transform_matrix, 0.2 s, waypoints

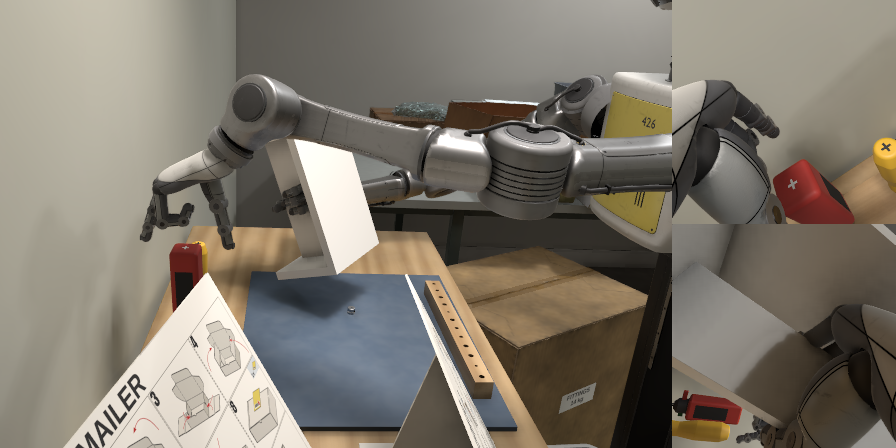R 746 -112 197, 72 68 -16, -60 72 35, 20, tips 14 24 131, 25 66 131, 6 55 131, -11 64 130. L 906 158 244, 1 -6 -100, -99 11 -2, 74, tips 9 10 133, 17 -112 134, 7 -47 80, -11 -43 72. Base. Camera 805 1023 590, -13 -93 -35, -99 12 6
right matrix: -0.351 -0.602 0.717 0.746 0.159 0.716 0.680 -0.112 -0.923 0.352 -0.156 0.197; gripper: 0.020; thumb: 0.014 0.024 0.131; index: 0.025 0.066 0.131; middle: 0.006 0.055 0.131; ring: -0.011 0.064 0.130
left matrix: -0.114 -0.993 0.014 0.906 -0.992 0.113 -0.057 0.158 0.056 -0.020 -0.998 0.244; gripper: 0.074; thumb: 0.009 0.010 0.133; index: 0.017 -0.112 0.134; middle: 0.007 -0.047 0.080; ring: -0.011 -0.043 0.072
base: 0.000 0.000 0.000

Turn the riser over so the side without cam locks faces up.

right matrix: -0.224 -0.641 0.734 0.748 0.093 0.736 0.671 -0.113 -0.970 0.218 -0.105 0.200; gripper: 0.005; thumb: 0.008 0.067 0.115; index: 0.023 0.053 0.128; middle: 0.005 0.048 0.128; ring: -0.011 0.062 0.130
left matrix: -0.114 -0.993 0.014 0.905 -0.992 0.113 -0.058 0.158 0.056 -0.021 -0.998 0.244; gripper: 0.073; thumb: 0.008 0.010 0.134; index: 0.016 -0.112 0.135; middle: 0.007 -0.047 0.081
